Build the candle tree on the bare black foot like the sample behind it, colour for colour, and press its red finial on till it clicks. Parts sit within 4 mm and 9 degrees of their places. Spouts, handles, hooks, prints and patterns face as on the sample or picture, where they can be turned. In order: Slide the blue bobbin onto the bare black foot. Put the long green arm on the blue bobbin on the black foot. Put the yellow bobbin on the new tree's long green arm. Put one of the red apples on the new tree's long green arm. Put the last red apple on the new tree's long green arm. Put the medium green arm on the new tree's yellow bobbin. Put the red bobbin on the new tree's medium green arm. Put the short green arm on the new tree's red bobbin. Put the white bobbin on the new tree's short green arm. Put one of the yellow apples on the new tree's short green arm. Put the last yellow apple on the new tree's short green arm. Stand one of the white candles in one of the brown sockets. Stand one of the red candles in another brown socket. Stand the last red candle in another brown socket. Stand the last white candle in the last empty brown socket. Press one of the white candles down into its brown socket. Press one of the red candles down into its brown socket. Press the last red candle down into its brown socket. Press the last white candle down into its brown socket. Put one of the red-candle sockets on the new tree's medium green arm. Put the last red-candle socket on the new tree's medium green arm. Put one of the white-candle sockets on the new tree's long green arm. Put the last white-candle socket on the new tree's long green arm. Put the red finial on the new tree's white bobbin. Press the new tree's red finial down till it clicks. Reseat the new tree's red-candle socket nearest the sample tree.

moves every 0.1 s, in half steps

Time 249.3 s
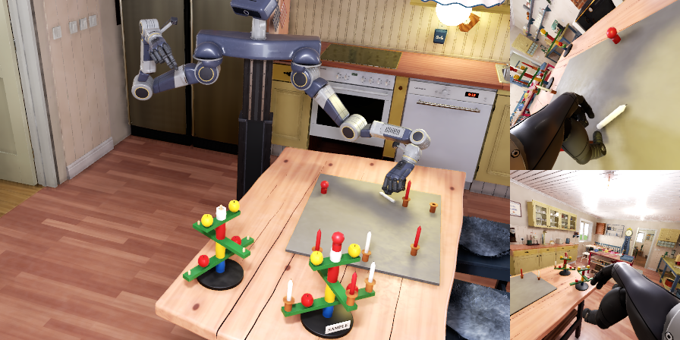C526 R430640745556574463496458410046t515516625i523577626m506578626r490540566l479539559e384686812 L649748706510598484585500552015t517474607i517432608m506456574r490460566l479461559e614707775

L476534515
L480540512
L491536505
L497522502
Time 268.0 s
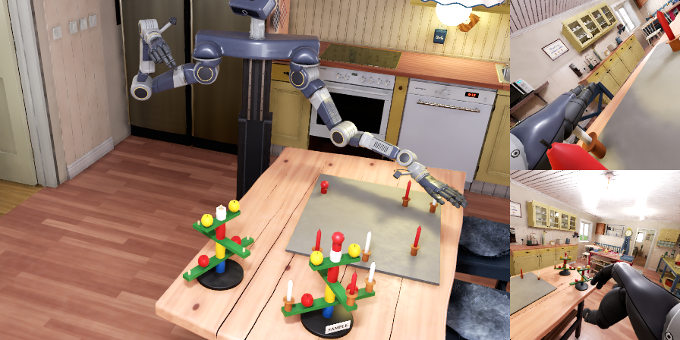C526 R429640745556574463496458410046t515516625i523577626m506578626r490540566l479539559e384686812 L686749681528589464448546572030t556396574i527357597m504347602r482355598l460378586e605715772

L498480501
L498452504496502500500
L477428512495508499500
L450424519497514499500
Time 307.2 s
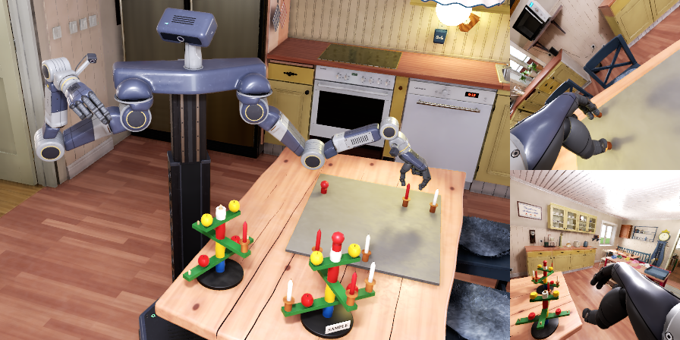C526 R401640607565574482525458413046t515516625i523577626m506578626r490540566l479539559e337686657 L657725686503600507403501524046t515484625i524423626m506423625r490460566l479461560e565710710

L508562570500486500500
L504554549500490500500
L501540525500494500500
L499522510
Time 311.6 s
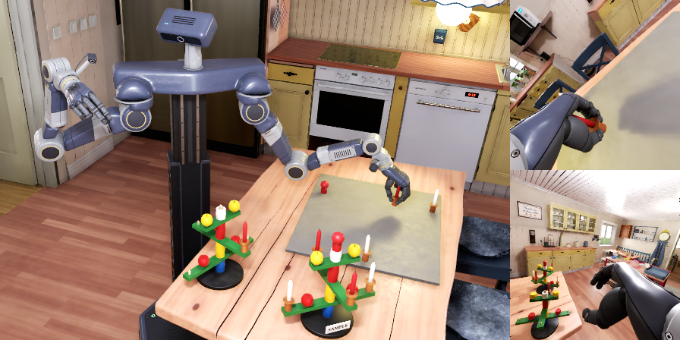C526 R401640607565574482525458413046t515516625i523577626m506578626r490540566l479539559e337686656 L642740682505600506407502537010t515466623i525442625m506439625r490458557l479459551e550724711

L417486433500530500500
L416484434500532500500t502478491i497512495m499512494r500499499e468520498
L415484437500532500500t503477491
L414484440500532500500t503476491i496513495m499513494
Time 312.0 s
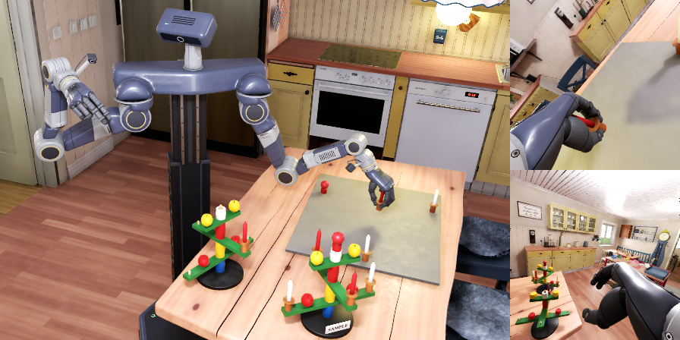C526 R401640607565574482525458413046t515516625i523577626m506578626r490540566l479539559e337686656 L623737668507600505418503557010t515466623i525442625m506439625r490457556l478458551e542729709

L411486439498532501500t503475490
L411486442498532501500
L410484445500532500500t503476490
L410484449500532500500i498514494
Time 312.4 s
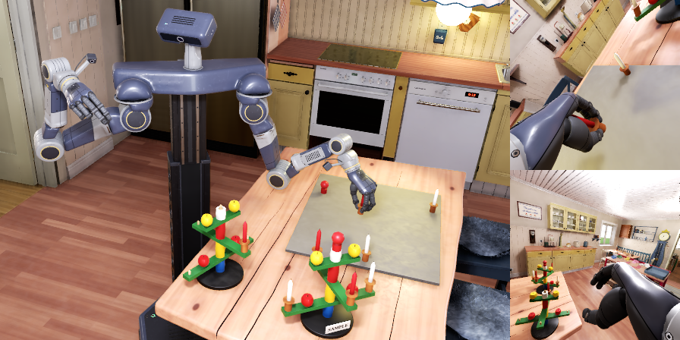C526 R401640607565574482525458413046t515516625i523577626m506578626r490540566l479539559e337686656 L603733654509600503435504576010t515466623i523442625m505439625r490457556l478458551e535732707

L409484450497532499500
L407484451497532499500e480506498
L406484454500530500500
L407484458500530500500
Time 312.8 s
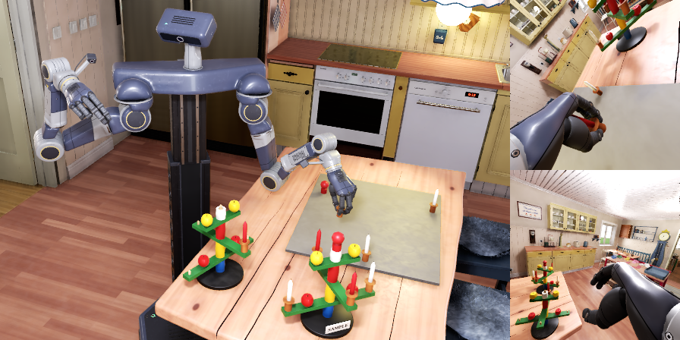C526 R401640607565574482525458413046t515516625i523577626m506578626r490540566l479539559e337686656 L582730643511599500455505589010t514466623i524442625m505440625r490457556l478458551e530734706

L405486459498532501500
L404484462498532501500
L403484463497532499500
L402484466497532499500
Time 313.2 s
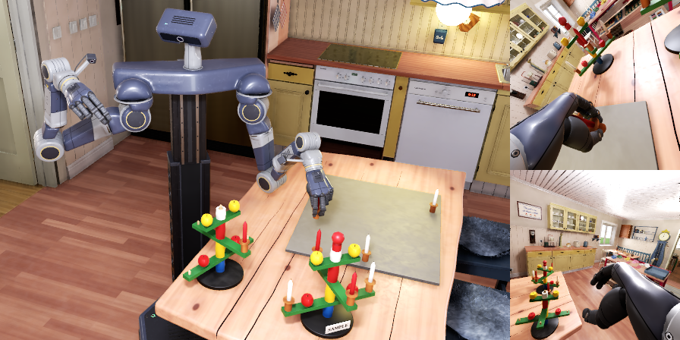C526 R401640607565574482525458413046t515516625i523577626m506578626r490540566l479539559e337686656 L561726634511599496478506597010t514466623i524442625m505440625r490457556l478458551e527735704

L401484469500532500500
L402484473500532500500e513496490
L402484473498532501500e514494489
L401484476498532501500e515494482
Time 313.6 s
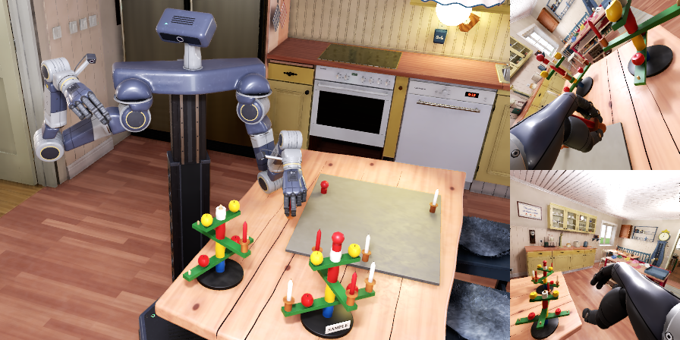C526 R401640607565574482525458413046t515516625i523577626m506578626r490540566l479539559e337686656 L538723627510599493503506600010t514466623i524442625m505440625r490457556l478458551e529734702

L399484480498532501500e518494475
L397484481498532501500
L398484483498532501500
L400484486498532501500
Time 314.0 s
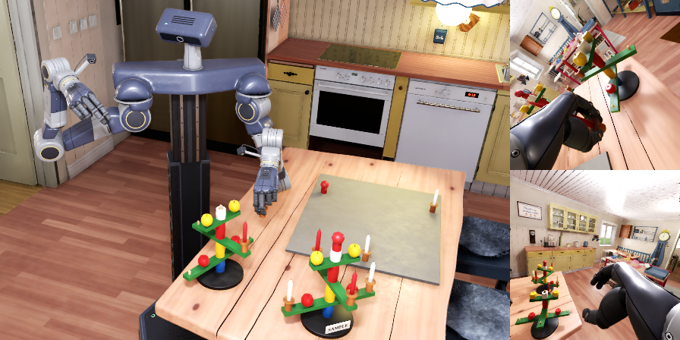C526 R401640607565574482524458413046t515516625i523577626m506578626r490540566l479539559e337686656 L515720622509599490527507596010t514466623i524442625m505440625r490457556l478458551e533732694

L399484489498532501500
L398484490498532501500
L397484492497530502500
L396484495497530502500e505476436
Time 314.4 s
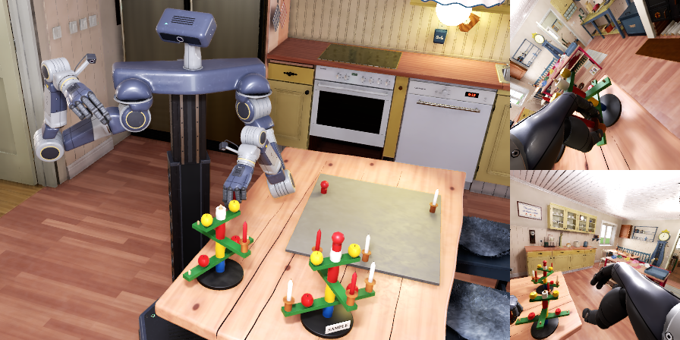C526 R401640607565574482524458413046t515516625i523577626m506578626r490540566l479539559e337686656 L492716620506599487549508587010t514466623i524442625m505440625r490457556l478458551e536728682

L396486498498532501500e501472432
L398486499498530501500
L398484501498530501500
L397484504498530501500
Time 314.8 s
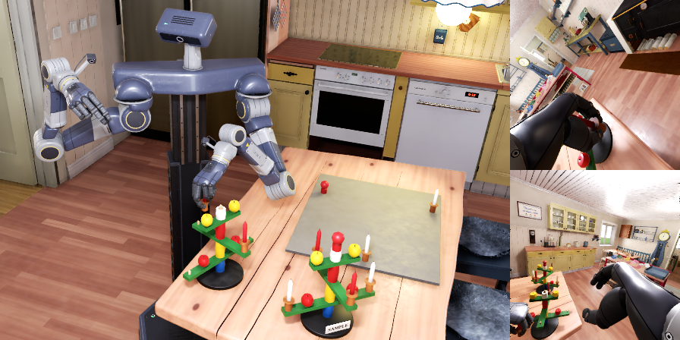C526 R401640607565574482524458413046t515516625i523577626m506578626r490540566l479539559e337686656 L468713619503599485568509573010t514466623i524442625m505440625r490457556l478458551e533721665

L398484506497530502500
L402484508498528504500m501514493
L410486510499526503500
L432490508498520501500
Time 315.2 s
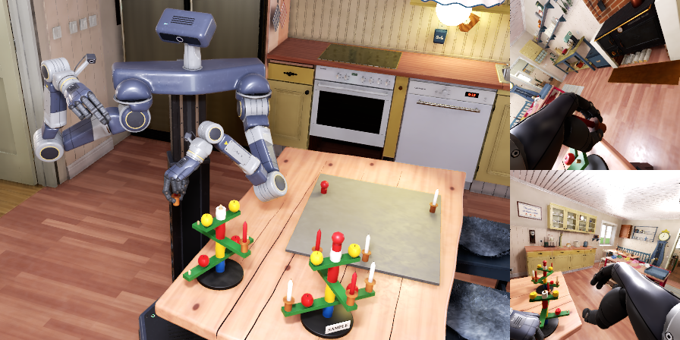C526 R401640607565574482524458413046t515516625i523577626m506578626r490540566l479539559e337686657 L446710620499599485582510556010t514466623i525443625m507439625r490457556l478458551e524715653

L455492506498514501500t503476491m499513494
L480496505
L497498502499502503500
Lt504478491i496512495m499512494
